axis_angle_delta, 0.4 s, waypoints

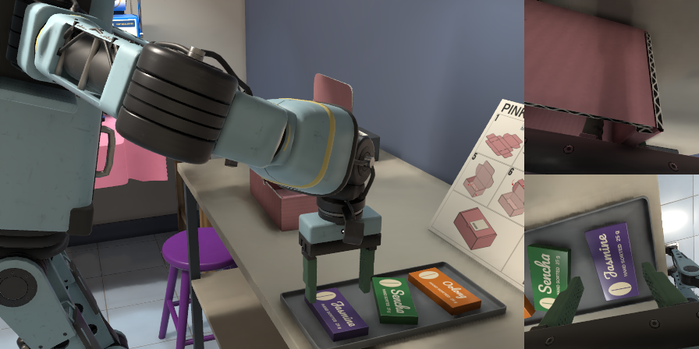R 383 -431 53, 1 0 -100, -100 4 -1, 77. L 512 115 24, 51 -2 -86, 4 100 0, 17. Base. Camera 33 -1086 494, 31 89 -33, 94 -34 -1

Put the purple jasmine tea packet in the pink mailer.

right position: -0.5 -0.2 -3.7; rotation: 0.18 0.98 -0.01 0.2; gripper: 7.5
left position: 0.1 0.0 -0.8; rotation: 0.07 -0.85 0.52 1.0; gripper: 1.6
base: 0.0 0.0 0.0
